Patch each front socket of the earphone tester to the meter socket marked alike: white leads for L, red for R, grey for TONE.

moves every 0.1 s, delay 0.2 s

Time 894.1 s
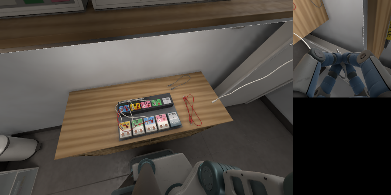C559 R606531313524564573575440528005t500488655i511500658m500513657r488500658e568542232 E578560

hold
hold
hold
hold
hold
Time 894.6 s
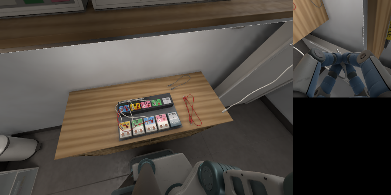C559 R606531313524564573575440528005t500488655i511500658m500513657r488500658e568542232 E578560

hold
hold
hold
hold
hold
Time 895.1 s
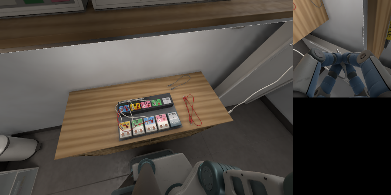C559 R606531313524564573575440528005t500488655i511500658m500513657r488500658e568542232 E578560

hold
hold
hold
hold
hold
